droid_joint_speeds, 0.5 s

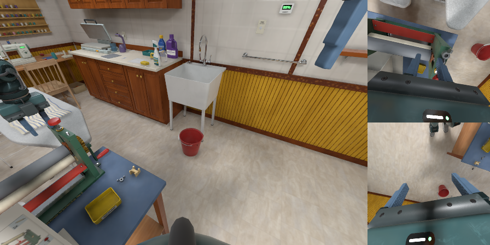R joints -8 136 44 100 143 -105 39, 324 -261 572, 0 0 -100, 0 100 0, 110. L joints 112 58 -122 60 -74 84 58, 518 516 283, 0 0 -100, 87 -50 0, 40. Torso joints 499. Base. Camera 115 -1 625, 79 -1 -62, -1 -100 0

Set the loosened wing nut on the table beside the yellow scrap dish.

[0.00, 0.00, 0.00, 0.00, 0.00, 0.00, 0.00, 0.00, -0.20, -0.30, 0.08, -0.56, 0.11, 0.05, -0.24, 0.63, 0.000, 0.000, 0.000, 0.000]
